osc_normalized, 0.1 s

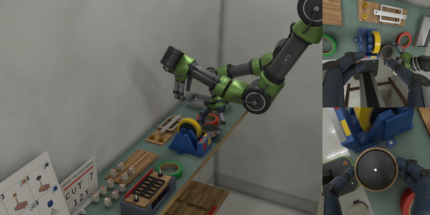R 542 -12 53, 11 39 -91, 96 -27 0, 75, tips 0 -47 145, 12 45 146, -12 45 146. L 595 130 276, 8 -27 -96, 1 -96 28, 42, tips 0 30 145, 12 -29 147, -12 -29 146. Base. Camera -216 1638 1074, 47 -76 -45, -86 -52 -2

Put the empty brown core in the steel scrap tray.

[0.001, -0.008, 0.049, 0.000, -0.001, -0.059, 0.04, 0.000, 0.000, 0.000, 0.000, 0.000, 0.000, 0.000, 0.000, 0.000, 0.000, 0.000, 0.000, 0.000, 0.000, 0.000, 0.34, 0.000, 0.000, 0.000, 0.000, 0.000, 0.000, 0.000, 0.000, 0.000, 0.000, 0.000, 0.000]
